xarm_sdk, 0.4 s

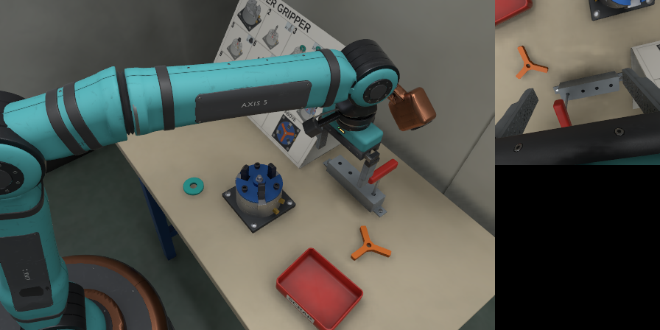R 728 -112 172, 1 0 -100, -16 99 0, 110. Camera 324 -507 840, 27 55 -79, 90 -44 0
arm.set_servo_cartesian([728.2, -112.3, 172.5, -179.7, 0.4, -170.7])
arm.set_gripper_position(849)

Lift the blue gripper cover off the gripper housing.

arm.set_servo_cartesian([642.7, -69.6, 173.1, -179.8, 0.2, -170.7])
arm.set_gripper_position(850)
